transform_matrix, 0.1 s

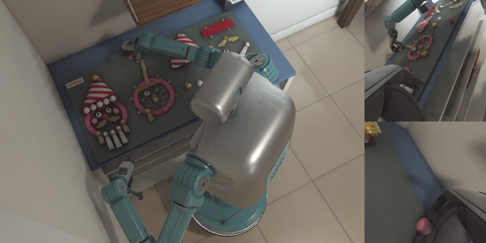R 708 -190 6, 0 0 -100, 100 0 0, 21, tips 17 22 106, 17 72 108, 6 43 74. L 330 310 107, 0 0 -100, -50 87 0, 96, tips 15 12 123, 21 -106 124, 4 -106 125. Base. Camera -78 497 1553, 23 -32 -92, -84 -55 -2
right matrix: 0.000 1.000 -0.002 0.708 1.000 0.000 0.003 -0.190 0.003 -0.002 -1.000 0.006; gripper: 0.021; thumb: 0.017 0.022 0.106; index: 0.017 0.072 0.108; middle: 0.006 0.043 0.074
left matrix: -0.866 -0.501 0.001 0.330 -0.501 0.866 -0.001 0.310 0.000 -0.001 -1.000 0.107; gripper: 0.096; thumb: 0.015 0.012 0.123; index: 0.021 -0.106 0.124; middle: 0.004 -0.106 0.125
base: 0.000 0.000 0.000

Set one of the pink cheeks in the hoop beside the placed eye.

right matrix: -0.003 1.000 -0.002 0.708 1.000 0.003 0.002 -0.190 0.002 -0.002 -1.000 0.003; thumb: 0.017 0.021 0.107
left matrix: -0.866 -0.501 0.001 0.330 -0.501 0.866 -0.001 0.309 0.000 -0.001 -1.000 0.107
